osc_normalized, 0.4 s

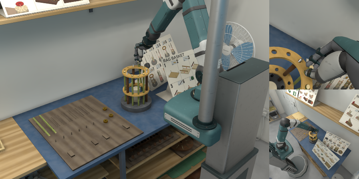R 610 -87 1114, 6 6 -100, 96 -28 4, 3, tips 16 37 124, 24 54 125, 7 55 125. Base. Camera -541 906 1764, 67 -56 -48, -65 -76 -2

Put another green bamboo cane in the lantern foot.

[-0.006, 0.008, 0.055, 0.000, 0.000, 0.000, 1.00, 0.000, 0.000, 0.000, 0.000, 0.000, 0.000, 0.000, 0.000, 0.000, 0.000, 0.000, 0.000]
